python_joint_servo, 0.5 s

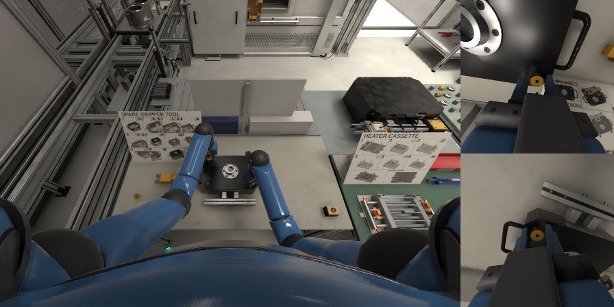R joints -17 2 101 0 -102 167, 432 -111 107, 0 0 -100, -49 87 0, 35. L joints -12 24 71 0 -95 -167, 568 109 108, 0 0 -100, -1 100 0, 35. Torso joints 845. Base. Head 0 58. Camera 99 0 906, 53 0 -85, 0 -100 0
right.servo_j([-0.293, 0.032, 1.756, -0.004, -1.788, 2.919])
right.gripper.move(0.035)
left.servo_j([-0.215, 0.416, 1.237, -0.001, -1.654, -2.921])
left.gripper.move(0.035)
torso.move(0.845)
base.move(0.000, 0.000, 0.000)
head.move(-0.002, 1.012)

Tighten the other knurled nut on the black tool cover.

right.servo_j([-0.292, 0.032, 1.758, -0.003, -1.789, 2.516])
left.servo_j([-0.215, 0.417, 1.235, -0.001, -1.654, -2.518])
left.gripper.move(0.034)
head.move(0.000, 1.013)
